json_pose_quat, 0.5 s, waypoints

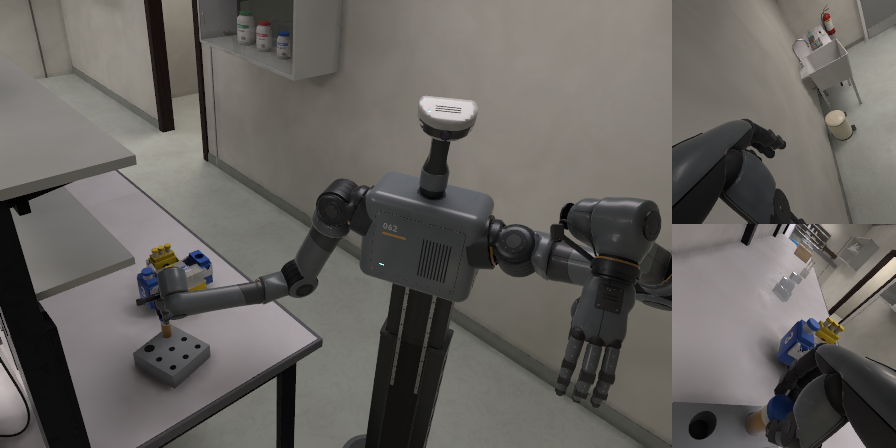R 249 -687 130, 0 0 -100, -60 -80 0, 27, tips 17 23 123, 25 66 124, 6 67 124, -13 40 59. L 504 336 657, 0 0 -100, -100 0 0, 96, tips 17 13 122, 29 -106 123, 6 -107 125, -18 -107 121. Base. Camera 1189 210 1238, -79 -31 -53, -40 91 6
{"right": {"position": [0.249, -0.687, 0.130], "rotation": [0.002, 0.948, -0.318, -0.001], "gripper": 0.027, "thumb": [0.017, 0.023, 0.123], "index": [0.025, 0.066, 0.124], "middle": [0.006, 0.067, 0.124], "ring": [-0.013, 0.040, 0.059]}, "left": {"position": [0.504, 0.336, 0.657], "rotation": [0.001, 0.707, -0.707, 0.000], "gripper": 0.096, "thumb": [0.017, 0.013, 0.122], "index": [0.029, -0.106, 0.123], "middle": [0.006, -0.107, 0.125], "ring": [-0.018, -0.107, 0.121]}, "base": [0.000, 0.000, 0.000]}

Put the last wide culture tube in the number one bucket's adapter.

{"right": {"position": [0.228, -0.711, 0.237], "rotation": [0.000, 0.942, -0.337, -0.001], "gripper": 0.012, "thumb": [0.018, 0.034, 0.121], "index": [0.025, 0.061, 0.123], "middle": [0.006, 0.061, 0.122], "ring": [-0.013, 0.042, 0.056]}}
